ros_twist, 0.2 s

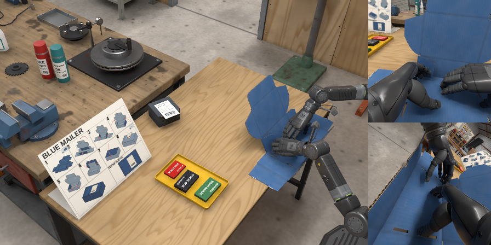R 533 -38 815, 2 2 -100, 24 97 2, 96, tips 15 -10 122, 21 106 124, 4 107 125, -13 107 121, -28 105 102. L 547 63 840, 24 -60 -76, -93 -36 0, 80, tips 15 1 125, 22 -93 126, 4 -95 125, -13 -95 122, -27 -92 108. Base. Camera 208 1316 2093, 43 -60 -68, -81 -59 0

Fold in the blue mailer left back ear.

right_twist: {linear: {x: 0.000, y: 0.000, z: 0.000}, angular: {x: 0.00, y: 0.00, z: 0.00}}
right_gripper: {position: 0.087}
right_thumb: {thumb_x: 0.000, thumb_y: 0.000, thumb_z: 0.000}
right_index: {index_x: 0.000, index_y: 0.000, index_z: 0.000}
right_middle: {middle_x: 0.000, middle_y: 0.000, middle_z: 0.000}
right_ring: {ring_x: 0.000, ring_y: 0.000, ring_z: 0.000}
right_little: {little_x: 0.000, little_y: 0.000, little_z: 0.000}
left_twist: {linear: {x: 0.000, y: 0.000, z: 0.000}, angular: {x: 0.00, y: 0.00, z: 0.00}}
left_gripper: {position: 0.081}
left_thumb: {thumb_x: 0.000, thumb_y: 0.000, thumb_z: 0.000}
left_index: {index_x: -0.005, index_y: -0.005, index_z: -0.003}
left_middle: {middle_x: 0.000, middle_y: 0.000, middle_z: 0.000}
left_ring: {ring_x: 0.000, ring_y: 0.000, ring_z: 0.000}
left_little: {little_x: 0.000, little_y: 0.000, little_z: 0.000}
cmd_vel: {linear: {x: 0.000, y: 0.000}, angular: {z: 0.00}}
